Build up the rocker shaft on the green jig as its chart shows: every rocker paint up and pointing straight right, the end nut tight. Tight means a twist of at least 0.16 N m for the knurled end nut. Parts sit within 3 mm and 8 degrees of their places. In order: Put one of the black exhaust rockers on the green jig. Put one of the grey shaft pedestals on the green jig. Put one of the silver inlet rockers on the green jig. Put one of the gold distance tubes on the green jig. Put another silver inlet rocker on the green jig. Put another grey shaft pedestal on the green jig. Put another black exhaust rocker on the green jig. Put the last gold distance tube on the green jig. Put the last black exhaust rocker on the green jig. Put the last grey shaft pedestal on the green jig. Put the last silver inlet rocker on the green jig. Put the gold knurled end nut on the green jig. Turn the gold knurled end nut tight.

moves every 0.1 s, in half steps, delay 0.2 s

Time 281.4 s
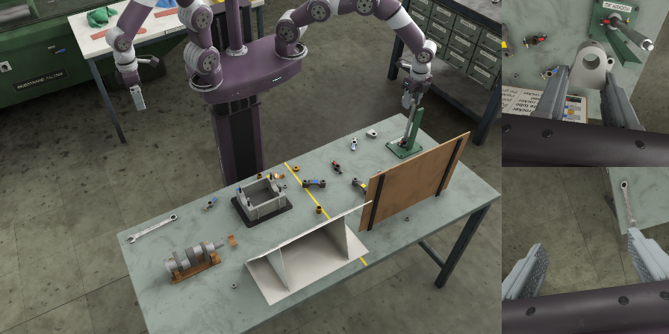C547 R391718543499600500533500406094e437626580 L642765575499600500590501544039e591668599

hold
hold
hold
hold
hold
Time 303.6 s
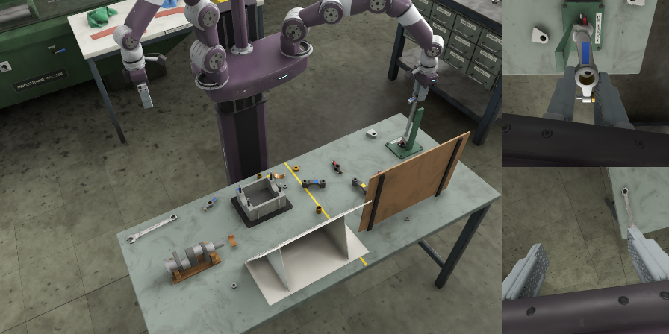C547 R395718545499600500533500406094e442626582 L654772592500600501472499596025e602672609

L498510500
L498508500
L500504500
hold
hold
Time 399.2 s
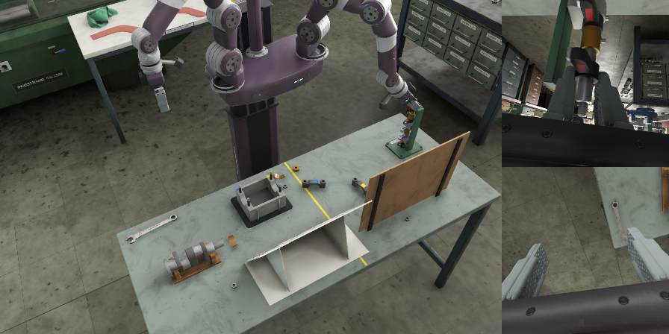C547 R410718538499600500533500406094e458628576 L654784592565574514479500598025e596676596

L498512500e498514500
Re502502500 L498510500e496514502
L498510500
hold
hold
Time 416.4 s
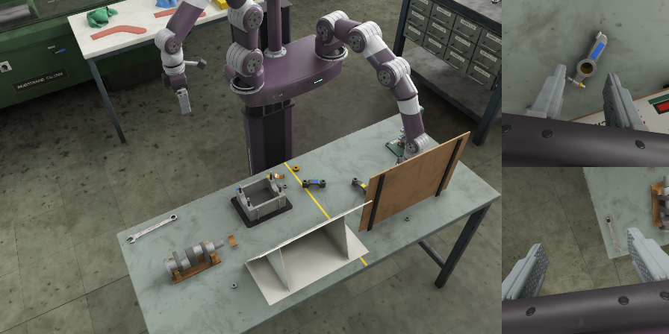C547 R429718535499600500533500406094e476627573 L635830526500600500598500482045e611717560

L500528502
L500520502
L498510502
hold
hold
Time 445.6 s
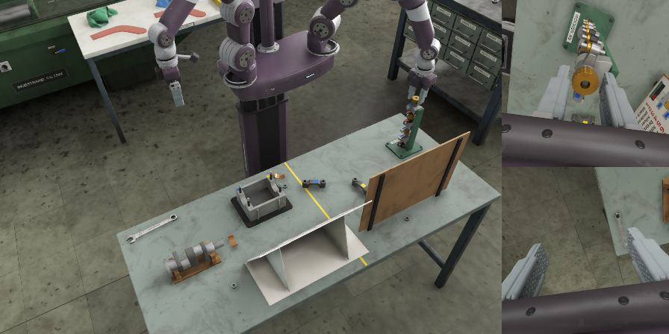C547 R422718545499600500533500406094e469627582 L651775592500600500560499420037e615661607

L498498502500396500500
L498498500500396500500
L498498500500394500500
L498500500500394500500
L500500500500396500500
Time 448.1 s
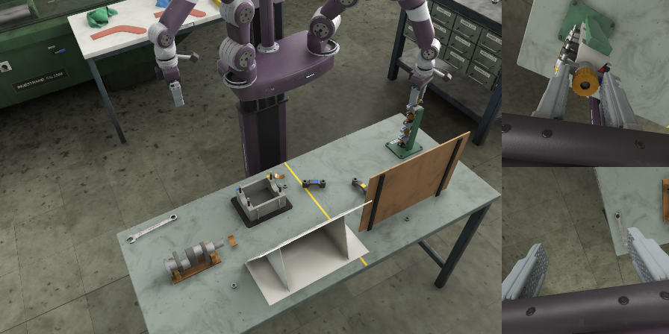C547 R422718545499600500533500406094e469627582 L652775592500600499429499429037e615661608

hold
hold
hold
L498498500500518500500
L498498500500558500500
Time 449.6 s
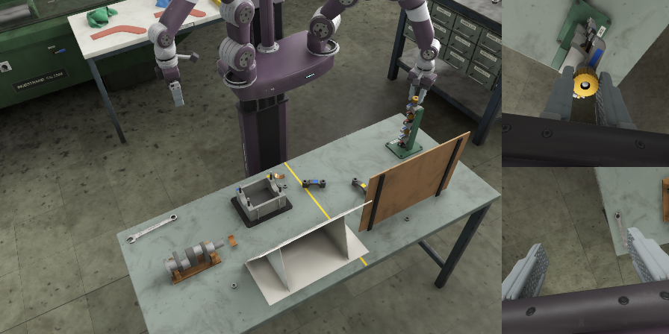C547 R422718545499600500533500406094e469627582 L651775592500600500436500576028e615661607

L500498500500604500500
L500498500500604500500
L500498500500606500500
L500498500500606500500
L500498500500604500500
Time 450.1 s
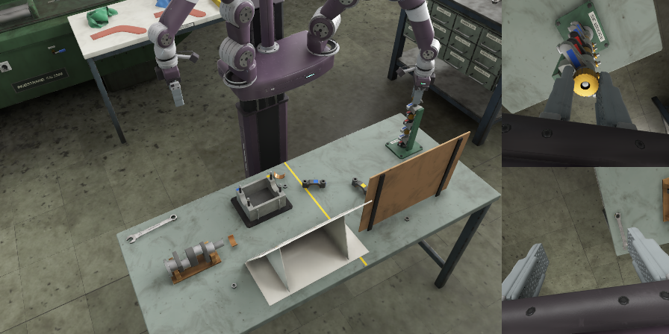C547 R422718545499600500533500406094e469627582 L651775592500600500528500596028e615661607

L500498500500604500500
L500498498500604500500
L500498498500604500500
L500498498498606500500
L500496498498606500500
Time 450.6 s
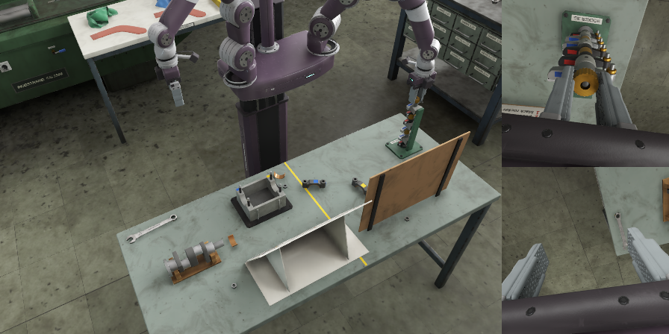C547 R422718545499600500533500406094e469627582 L651775592500600500595500530028e615661607

L500496498500604500500
L498496498500604500500
L498496498500604500500
L498496498500604500500
L498496498500606500500
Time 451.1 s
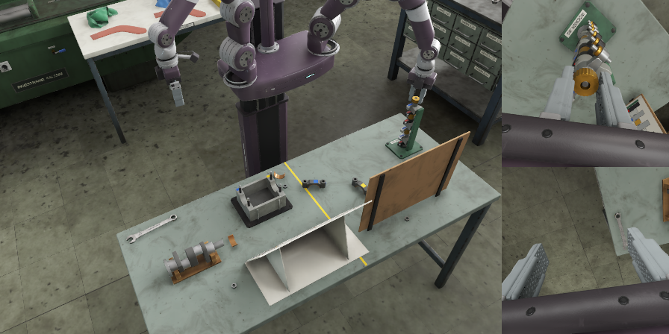C547 R422718545499600500533500406094e469627582 L652775592500600500578500437028e615661608

L498496498500606500500
L498496500500588500500
L498496500500548500500
hold
hold
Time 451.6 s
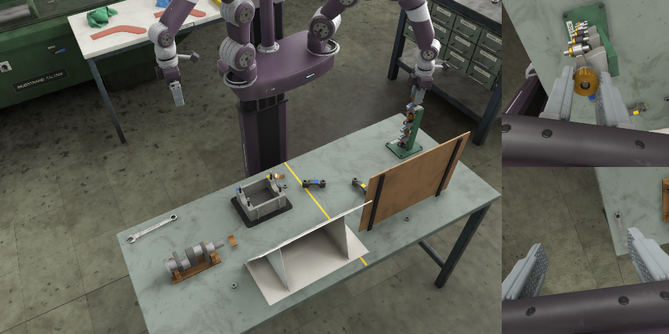C547 R422718545499600500533500406094e469627582 L652775592500600500505500400028e615661607

hold
hold
hold
L496494498
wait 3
L496498500
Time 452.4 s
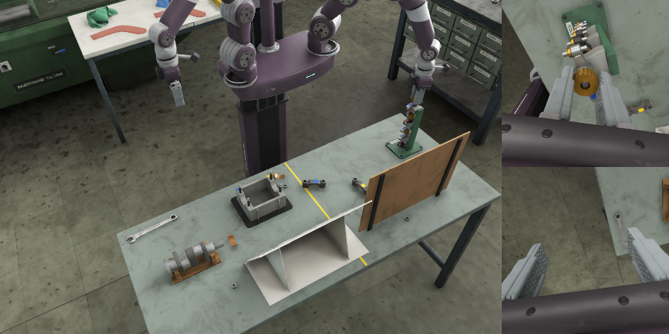C547 R423718545499600500533500406094e469627582 L652775592500600500499500400028e615661607

hold
hold
hold
L498498500
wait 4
L498498500500500500510
L496496500500500500509
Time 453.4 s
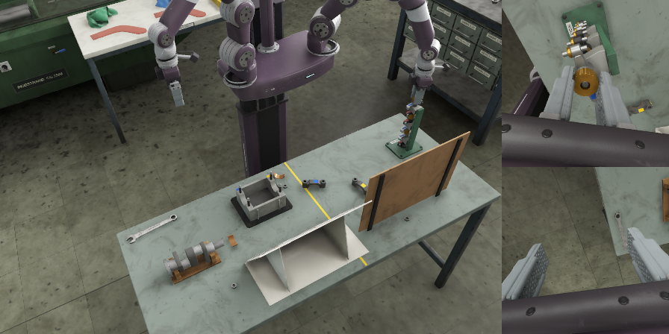C547 R422718545499600500533500406094e469627582 L652775592500600500499500400028e615661607

hold
hold
L498498500500480500500
L500498500500440500500
L500498500500408500500
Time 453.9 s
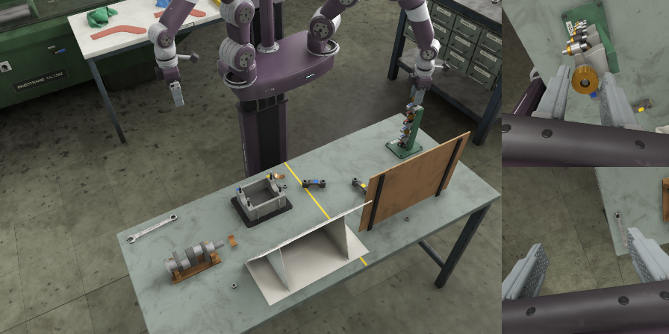C547 R422718545499600500533500406094e469627582 L651775592500600500499500400037e615661607

L498498500500396500500
L498498502500396500500
L498498502500396500500
L500498500500396500500
L500498500500396500500
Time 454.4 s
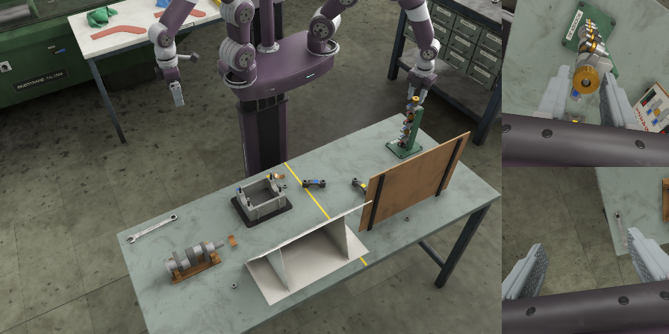C547 R422718545499600500533500406094e469627582 L651775591500600500570500429037e614661607

L500498500500396500500
L498500502500396500500
L498500500500396500500
L498498500500394500500
L500498500500394500500
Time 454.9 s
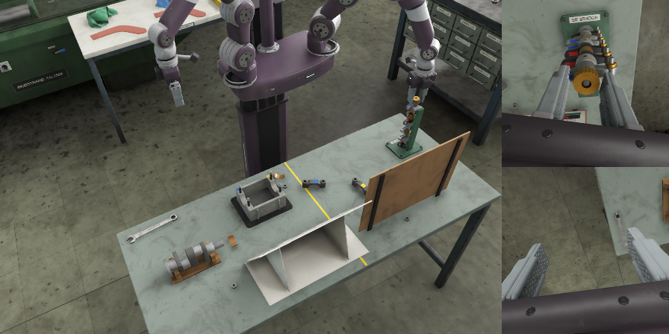C547 R422718545499600500533500406094e469627582 L651775592500600499598500519037e614661608

L500498502500396500500
L498498502500396500500
L498498500500396500500
L500498500500396500500
L500498500500396500500
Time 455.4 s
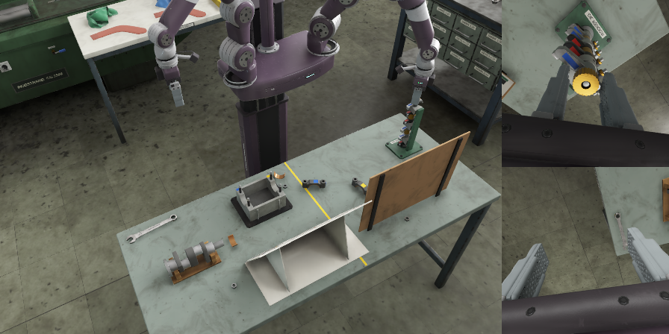C547 R422718545499600500533500406094e469627582 L651775592501600500529500596037e614661608

L498500502500396500500
L498500502500396500500
L498498500500396500500
L500498500500396500500
L500498500500396500500
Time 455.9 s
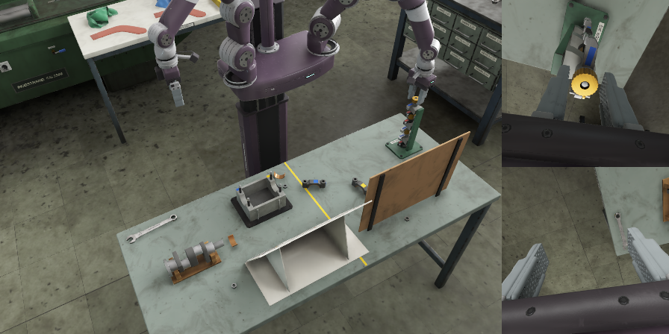C547 R422718545499600500533500406094e469627582 L651775592500600500437500578037e615661607

L498498502500396500500
L498498502500396498500
L498500500500396498500
L498498500500396500500
L500498500500396500500
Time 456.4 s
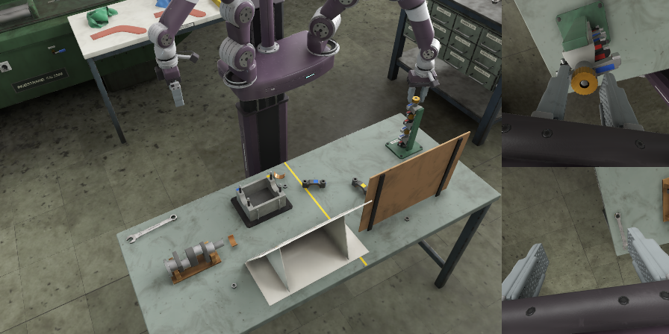C547 R422718545499600500533500406094e469627582 L651775592500600500400500491037e614661608

L500498500500414500500
L498498500500456500500
hold
hold
L500500502500500500463
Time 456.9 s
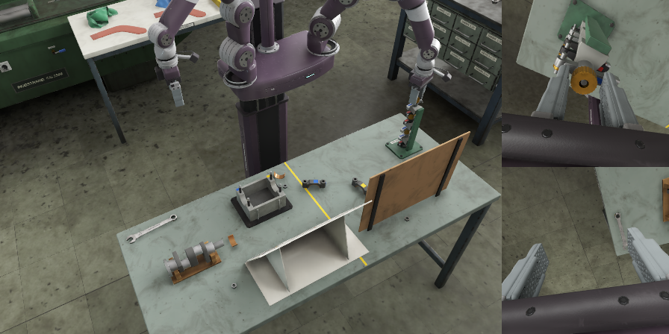C547 R422718545499600500533500406094e469627582 L651774591500600500429500430037e614661608

hold
L496500500
hold
L496500500500520500500
L496500500500562500500
L496500500500594500500
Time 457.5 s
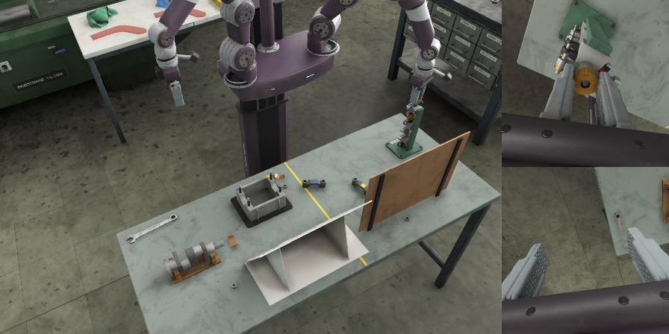C547 R422718545499600500533500406094e469627582 L652775592500600500429500429028e614661608

L496500500500604500500
L496500500500606500500
L496500500500606500500
L496500500500606500500
L496500500500606500500
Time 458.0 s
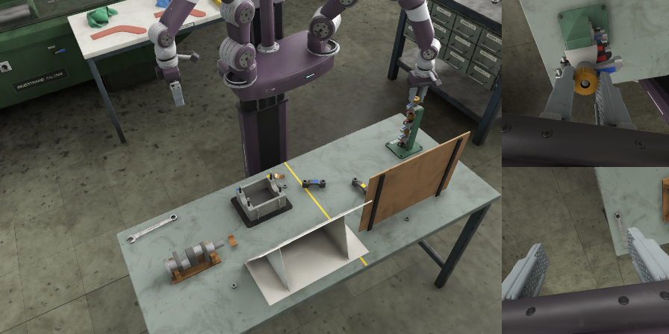C547 R422718545499600500533500406094e469627582 L651775592500600500400500501028e614661608

L496500500500606500500
L498500500500606500500
L498500500500606500500
L498498500500606500500
L498498500500606500500
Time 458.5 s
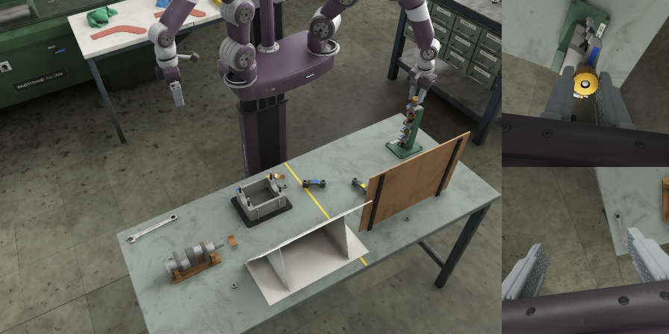C547 R422718545499600500533500406094e469627582 L651775592501600500445501584028e614661607

L498498500500604500500
L498498500500604500500
L498498498500604502500
L498498498500604502500
L498498498500606500500
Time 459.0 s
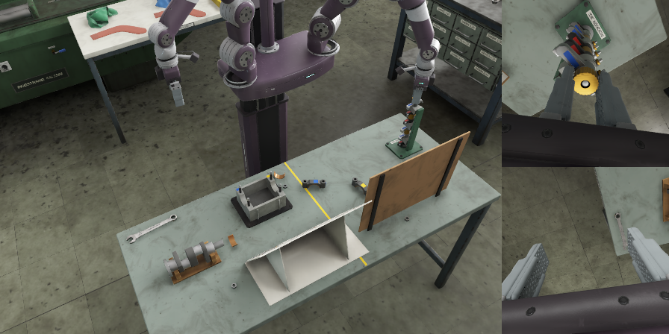C547 R422718545499600500533500406094e469627582 L651775592501600500540500592028e614661608

L498498498498606500500
L498498498498604500500
L496498498500604500500
L496498498500604500500
L496498498500604500500
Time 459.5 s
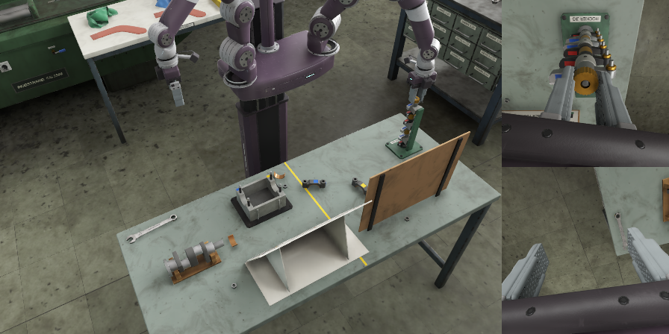C547 R422718545499600500533500406094e469627582 L651775592500600499596500527028e614661608

L496498498500606500500
L496498498500606500500
L496498498500604500500
L496498498500604500500
L496498498500604500500
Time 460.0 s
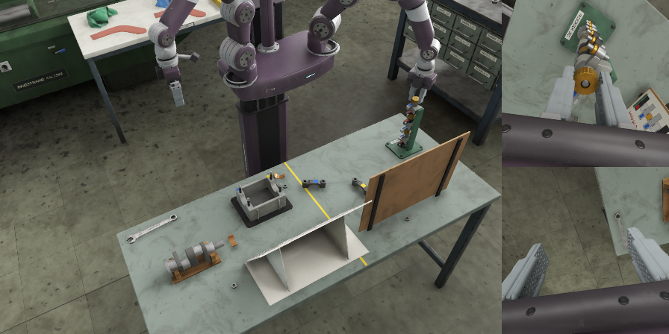C547 R422718545499600500533500406094e469627582 L652775592501600500569499428028e614661607

L496498498500586500500
L496498500500544500500
hold
hold
L496498498500500500500
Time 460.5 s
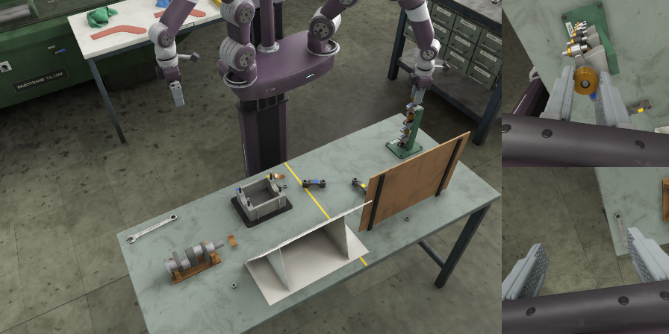C547 R422718545499600500533500406094e469627582 L652775592501600500498500400028e614661608

hold
hold
L498498500500500500500
hold
hold
hold
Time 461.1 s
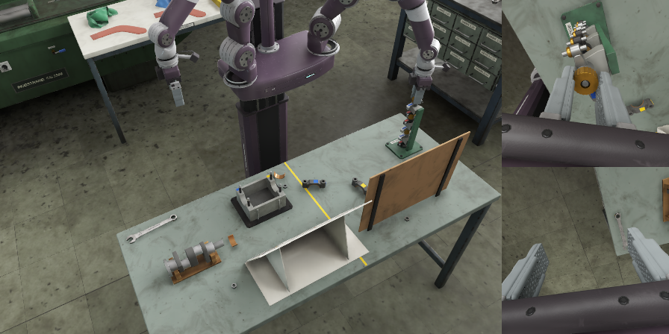C547 R422718545499600500533500406094e469627582 L652775592501600499497499400028e614661608

L498498500500500500500
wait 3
L498498500500500500510
hold
L496498500500490500500
L498498500500452500500
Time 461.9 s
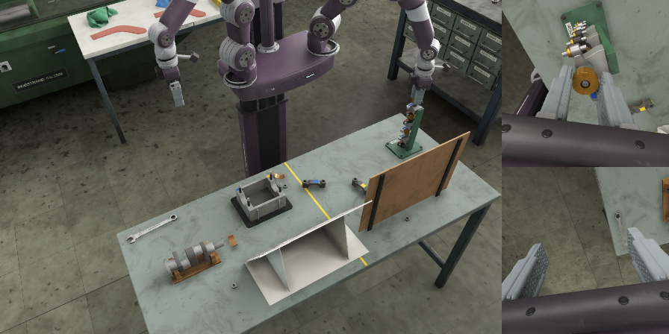C547 R422718545499600500533500406094e469627582 L652775592501600500497500400038e614661608

L498500500500414500500
L500500500500396500500
L500498502500392500500
L498498502500392500500
L498498500500392500500
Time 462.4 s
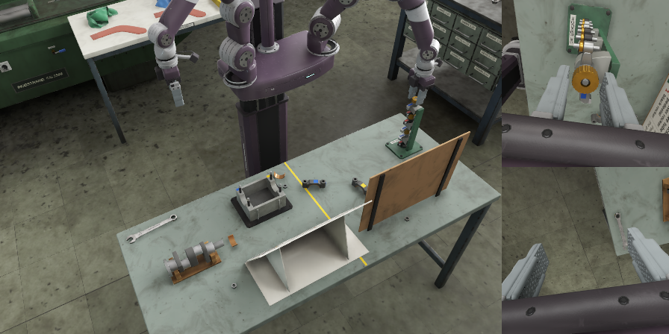C547 R422718545499600500533500406094e469627582 L651775591501600500549499413038e614661607

L498498500500392500500
L500498500500390500500
L500500500500390500500
L498500502500392500500
L498498502500392500500
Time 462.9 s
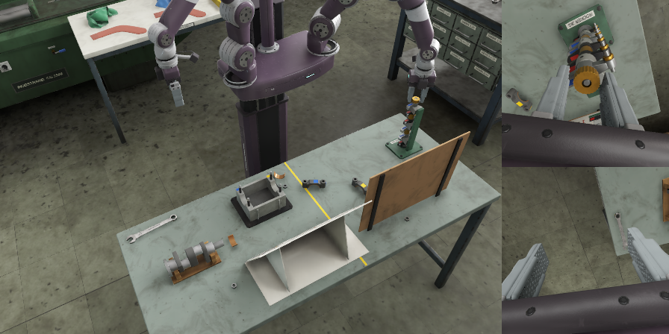C547 R422718545499600500533500406094e469627582 L651775591501600500600499496038e614661608

L498498500500392500500
L500498500500392500500
L500498502498392500500
L500498502498392500500
L498500500500392500500
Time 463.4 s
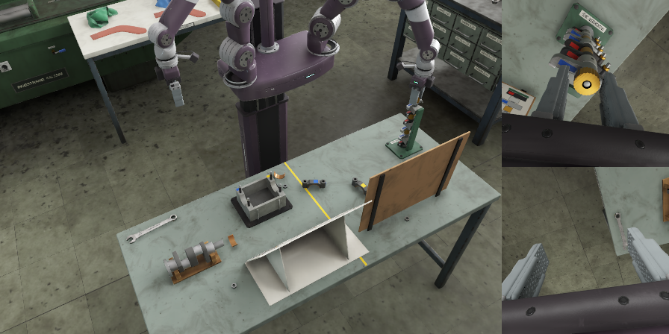C547 R422718545499600500533500406094e469627582 L651775591501600500556500583038e614661607

L498500500500392500500
L498498500500392500500
L498498500500390500500
L500498500500392500500
L500498502500392500500
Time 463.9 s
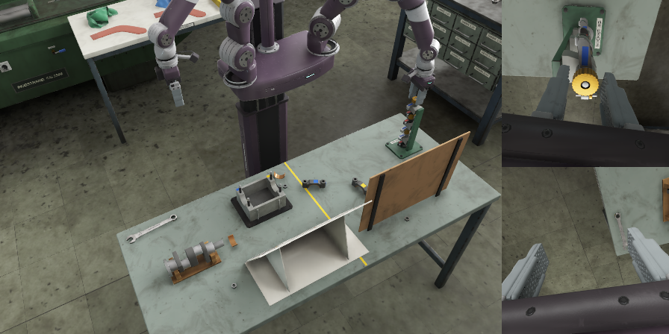C547 R422718545499600500533500406094e469627582 L651775592501600500458500591038e614661607

L500498502500398500500
L498498500500436500500
hold
hold
L498500502500500500462
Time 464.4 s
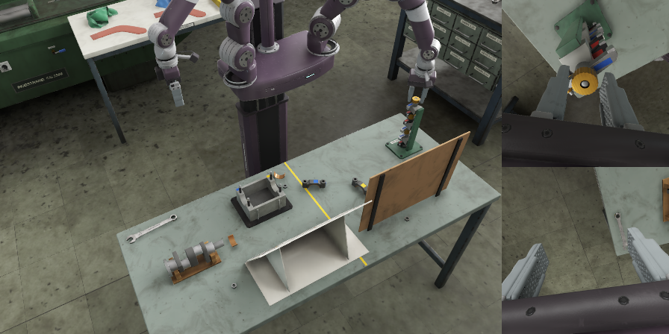C547 R422718545499600500533500406094e469627582 L651775592500600500403500525038e614661607

hold
hold
hold
L498500502500508500500
L498500502500544500500
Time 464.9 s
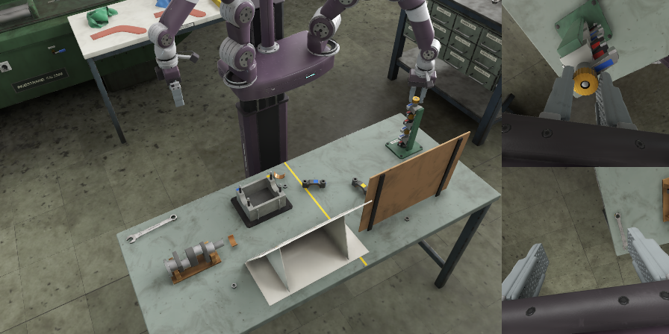C547 R422718545499600500533500406094e469627582 L651775591500600500403500524028e614661607

L498500502500582500500
L498500502500598500500
L498500500500600500500
L498498500500602500500
L498498500500602500500
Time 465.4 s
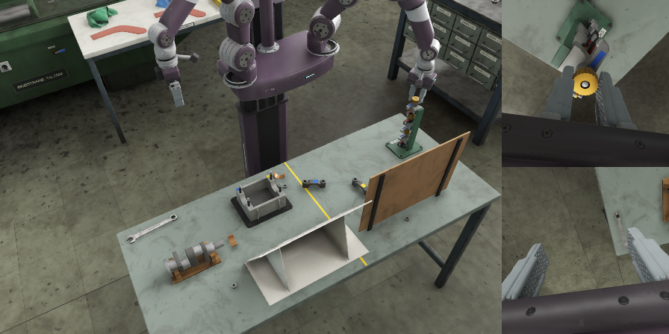C547 R422718545499600500533500406094e469627582 L651775591501600500427501568028e614661607

L498498500500602500500
L498498500500602500500
L498498500500602500500
L498498500500602500500
L498498498500602500500
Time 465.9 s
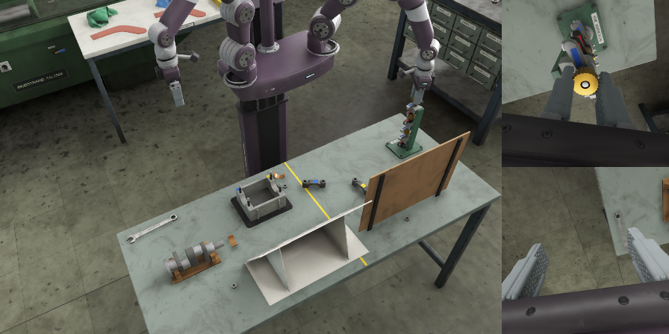C547 R422718545499600500533500406094e469627582 L651775592501600500504500600028e614661608

L498498498500598500500
L498498498500584500500
L498498498500568500500
L498498498500562500500
L498498498500560500500
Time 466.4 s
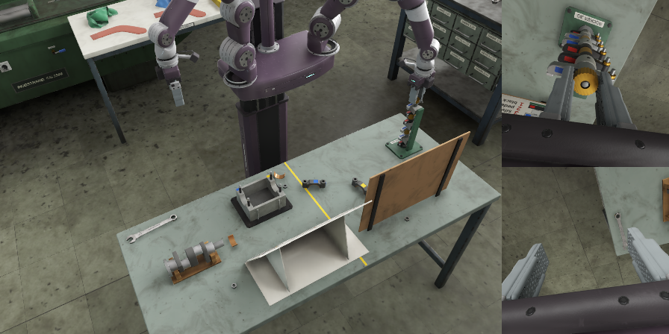C547 R422718545499600500533500406094e469627582 L651775592501600500586500551028e614661608

L498498498500560500500
L498498498500560500500
L498498498500560500500
L496498498500558500500
L496498498500544500500
